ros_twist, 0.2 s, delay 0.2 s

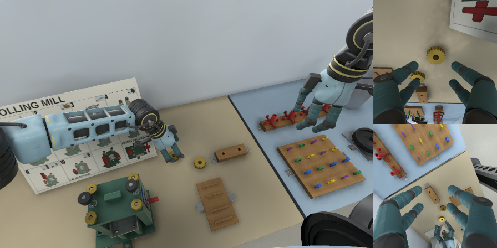R 333 -402 1130, 0 0 -100, -87 50 0, 43, tips 18 -30 131, 19 30 131, -19 30 131, -19 -30 131. L 465 -76 914, 0 -33 -94, 100 1 -1, 56, tips 19 36 131, 19 -36 131, -19 -36 131, -19 36 131. Base. Camera 126 -24 1486, 60 -17 -78, -28 -96 0

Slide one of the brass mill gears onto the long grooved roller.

right_twist: {linear: {x: 0.000, y: 0.000, z: 0.000}, angular: {x: 0.00, y: 0.00, z: 0.00}}
right_gripper: {position: 0.044}
right_thumb: {thumb_x: 0.000, thumb_y: 0.000, thumb_z: 0.000}
right_index: {index_x: 0.000, index_y: 0.000, index_z: 0.000}
right_middle: {middle_x: 0.000, middle_y: 0.000, middle_z: 0.000}
right_ring: {ring_x: 0.000, ring_y: 0.000, ring_z: 0.000}
left_twist: {linear: {x: 0.001, y: -0.003, z: -0.002}, angular: {x: 0.00, y: 0.00, z: 0.00}}
left_gripper: {position: 0.056}
left_thumb: {thumb_x: 0.000, thumb_y: 0.000, thumb_z: 0.000}
left_index: {index_x: 0.000, index_y: 0.000, index_z: 0.000}
left_middle: {middle_x: 0.000, middle_y: 0.000, middle_z: 0.000}
left_ring: {ring_x: 0.000, ring_y: 0.000, ring_z: 0.000}
cmd_vel: {linear: {x: 0.000, y: 0.000}, angular: {z: 0.00}}
